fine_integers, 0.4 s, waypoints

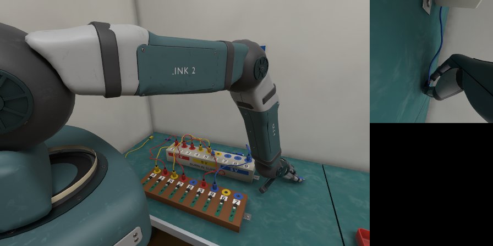R 748 -133 13, 49 -63 -60, 79 61 1, 0, tips 15 36 124, 17 58 125, 6 44 71. Base. Camera 62 -236 508, 64 66 -39, 70 -71 -6
74845,-13297,1342,9993,20252,-4924,0,1476,3635,12416,1654,5820,12521,620,4370,7057,0,0,0

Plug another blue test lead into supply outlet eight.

75005,-13394,3327,12361,21609,-4270,0,1659,4319,12214,1715,5213,12416,623,4375,6648,-2,0,0
